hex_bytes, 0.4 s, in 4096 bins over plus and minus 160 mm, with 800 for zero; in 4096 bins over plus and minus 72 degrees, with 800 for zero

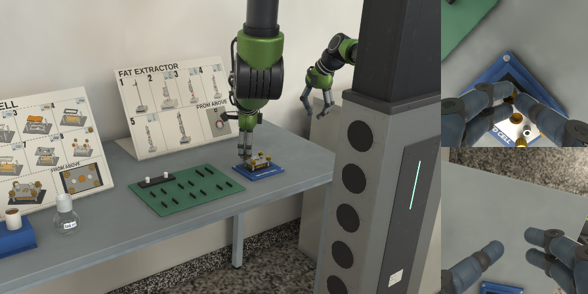R 328 539 1529, 0 100 0, 80 0 -59, 20, tips 0 -19 146, 12 18 146, -12 18 146. L 96 625 1385, 0 100 0, 22 0 98, 0, tips 0 8 145, 12 -10 147, -12 -8 146. Base. Camera 681, 1 40 92, 100 -2 0

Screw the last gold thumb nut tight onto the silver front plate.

800800800800800800D668008008008008008008008008007E17FA7FC7F8803C67FFF800800800800800800800800800800800800
